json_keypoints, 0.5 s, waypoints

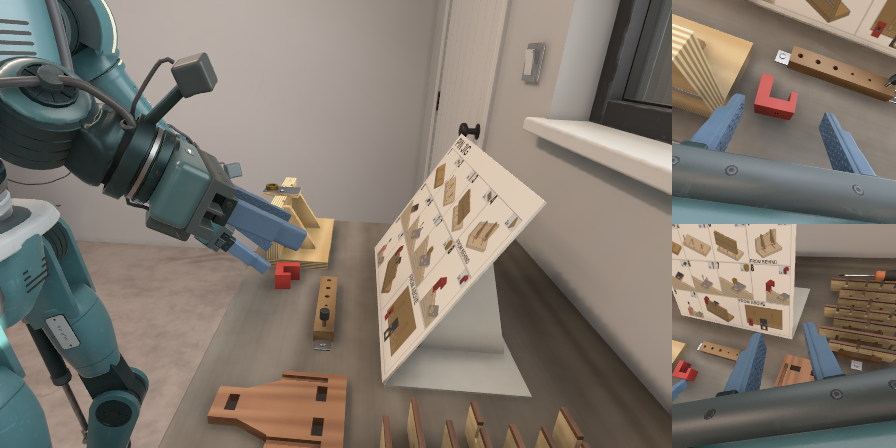R 478 -270 1084, 81 29 -51, 34 -94 1, 39. L 422 39 904, 77 4 -64, 5 -100 -1, 77. Base. Camera 504 -651 1240, 6 93 -37, 100 -5 5
{"right": {"points": [381.1, -305.3, 1145.0, 468.2, -242.3, 1084.0, 488.6, -298.1, 1084.4]}, "left": {"points": [330.4, 34.1, 980.6, 424.5, -9.4, 903.0, 420.0, 87.9, 904.1]}, "base": [0.0, 0.0, 0.000]}

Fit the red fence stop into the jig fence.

{"right": {"points": [381.2, -305.6, 1145.0, 468.2, -242.4, 1084.0, 488.7, -298.1, 1084.3]}, "left": {"points": [365.5, 46.1, 939.1, 459.0, 6.7, 861.8, 455.7, 93.0, 862.0]}, "base": [0.1, -0.1, 0.000]}
